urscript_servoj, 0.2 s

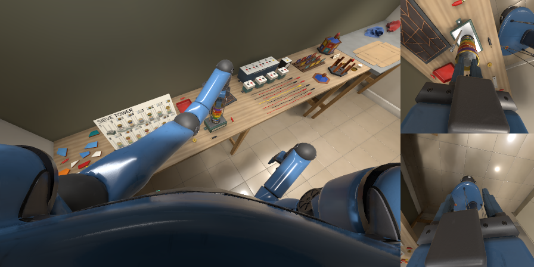R joints 40 -5 119 0 -113 0, 316 -416 99, 0 0 -100, -64 -76 0, 69. L joints -28 55 49 0 -104 -70, 643 -81 233, 0 0 -100, -99 14 0, 18. Torso joints 772. Base. Camera 96 3 840, 48 2 -87, 5 -100 0
servoj([0.7016, -0.0932, 2.0687, -0.0020, -1.9770, -0.0013]) # right
rq_move(69) # right
servoj([-0.4843, 0.9598, 0.8487, 0.0027, -1.8067, -1.2266]) # left
rq_move(206) # left
set_torso([0.772])
set_base([0.000, 0.000, 0.0000])

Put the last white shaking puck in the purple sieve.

servoj([-0.4840, 0.9559, 0.8465, 0.0027, -1.8010, -1.2268]) # left
rq_move(255) # left
set_base([0.000, 0.000, 0.0002])
